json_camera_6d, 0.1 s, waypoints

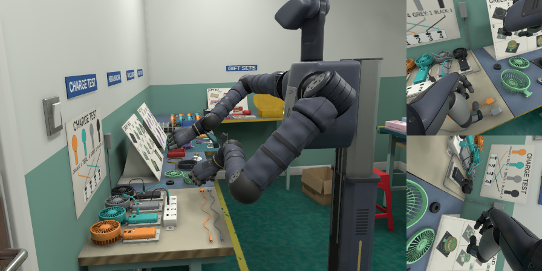R -143 62 1495, -63 47 61, -61 19 -77, 7, tips 18 31 107, 18 63 108, 7 44 74, -10 40 66, -21 39 60. L -3 188 1334, -2 74 67, 100 -3 7, 11, tips 17 -28 106, 18 -66 108, 6 -43 74, -10 -40 66, -21 -39 60. Base. Camera 521, -3 -98 -21
{"right": {"position": [-0.143, 0.062, 1.495], "rotation": [0.479, 0.862, -0.168, -0.607, 0.187, -0.772], "gripper": 0.007, "thumb": [0.018, 0.031, 0.107], "index": [0.018, 0.063, 0.108], "middle": [0.007, 0.044, 0.074], "ring": [-0.010, 0.040, 0.066], "little": [-0.021, 0.039, 0.060]}, "left": {"position": [-0.003, 0.188, 1.334], "rotation": [-0.072, -0.672, 0.737, 0.997, -0.032, 0.069], "gripper": 0.011, "thumb": [0.017, -0.028, 0.106], "index": [0.018, -0.066, 0.108], "middle": [0.006, -0.043, 0.074], "ring": [-0.010, -0.040, 0.066], "little": [-0.021, -0.039, 0.060]}, "base": [0.000, 0.000, 0.000]}

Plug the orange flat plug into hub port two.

{"right": {"position": [-0.143, 0.062, 1.495], "rotation": [0.479, 0.862, -0.168, -0.607, 0.186, -0.773], "gripper": 0.008, "thumb": [0.017, 0.031, 0.107], "index": [0.018, 0.063, 0.108], "middle": [0.007, 0.044, 0.074], "ring": [-0.010, 0.040, 0.066], "little": [-0.021, 0.039, 0.059]}, "left": {"position": [-0.005, 0.197, 1.342], "rotation": [-0.095, -0.691, 0.716, 0.995, -0.050, 0.084], "gripper": 0.011, "thumb": [0.017, -0.028, 0.106], "index": [0.017, -0.065, 0.107], "middle": [0.006, -0.043, 0.074], "ring": [-0.010, -0.039, 0.065], "little": [-0.021, -0.039, 0.058]}, "base": [0.000, 0.000, 0.000]}
